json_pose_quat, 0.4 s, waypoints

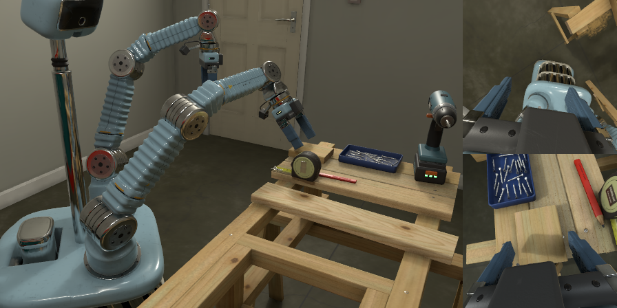R 649 -115 849, 44 -44 -79, -72 -70 -1, 94. L 424 203 945, 0 0 -100, 0 -100 0, 94. Camera 104 -1249 1303, 25 89 -38, 96 -26 2
{"right": {"position": [0.649, -0.115, 0.849], "rotation": [0.125, 0.870, -0.368, 0.303], "gripper": 0.094}, "left": {"position": [0.424, 0.203, 0.945], "rotation": [0.000, 1.000, 0.000, -0.001], "gripper": 0.094}}

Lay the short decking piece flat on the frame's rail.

{"right": {"position": [0.659, -0.122, 0.842], "rotation": [0.128, 0.874, -0.362, 0.298]}, "left": {"position": [0.425, 0.203, 0.945], "rotation": [0.000, 1.000, 0.000, 0.000]}}
